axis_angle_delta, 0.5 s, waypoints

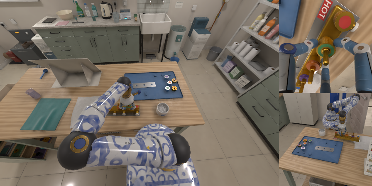R 364 202 946, 1 0 -100, -100 9 -1, 36, tips 0 -26 146, 24 14 146, -22 12 145. Base. Head -4 54. Camera 13 146 1588, 59 -4 -81, -7 -100 0

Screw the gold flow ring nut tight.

position: 0.0 0.0 0.8; rotation: 0.00 0.01 1.00 36.1; gripper: 4.6; thumb: 0.0 -0.5 0.0; index: 0.5 0.2 -0.1; middle: -0.5 0.3 0.1
